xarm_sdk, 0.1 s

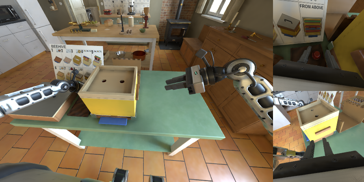R 434 -80 246, 15 83 -54, 99 -17 1, 28. L 545 400 63, 72 -23 -66, -30 -95 0, 47. Base. Head 9 46. Camera 120 12 514, 69 11 -72, 15 -99 0
right.set_servo_cartesian([434.5, -80.3, 246.4, 179.2, -57.0, 80.8])
right.set_gripper_position(215)
left.set_servo_cartesian([545.0, 399.8, 63.2, -179.9, -49.0, -17.6])
left.set_gripper_position(367)
base.move(0.0, 0.0, 0.0)
head.move(8.9, 46.0)

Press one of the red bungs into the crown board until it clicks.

right.set_servo_cartesian([435.2, -82.3, 246.2, 179.2, -56.9, 80.6])
left.set_servo_cartesian([544.9, 400.1, 63.3, -180.0, -49.0, -17.6])
head.move(8.8, 45.9)
